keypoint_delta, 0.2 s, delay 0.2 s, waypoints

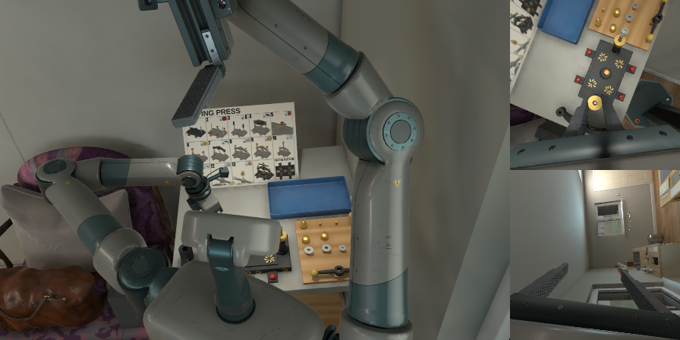R -108 216 421, -15 -8 -98, 22 97 -12, 128. L -196 1097 999, 17 98 11, 54 0 -84, 31. Base. Camera 2119, -5 66 75, 100 7 0

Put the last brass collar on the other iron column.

R499500501504500499504500501 L495502499494500507505501491 B500500500
